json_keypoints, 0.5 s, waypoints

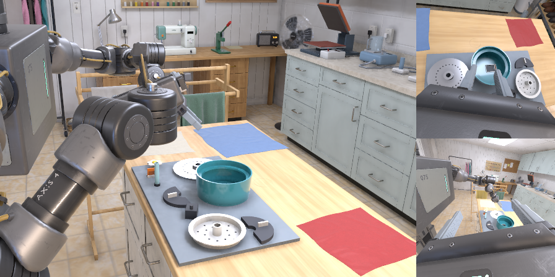R 378 -221 500, -4 100 -7, 93 6 36, 110. L 548 295 247, 70 -9 -71, -10 -99 3, 39. Base. Camera 372 -1037 713, 15 92 -36, 99 -15 2
{"right": {"points": [382.6, -341.0, 508.2, 317.6, -225.2, 476.7, 438.8, -217.5, 522.9]}, "left": {"points": [463.4, 305.6, 331.9, 544.7, 265.3, 248.0, 550.6, 324.2, 246.3]}, "base": [0.0, 0.0, 0.000]}

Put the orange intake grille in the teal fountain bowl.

{"right": {"points": [382.7, -340.9, 508.1, 317.6, -225.1, 476.6, 438.8, -217.3, 522.8]}, "left": {"points": [445.7, 317.1, 282.4, 501.0, 291.6, 174.8, 496.4, 350.7, 174.8]}, "base": [-0.2, 0.0, 0.000]}
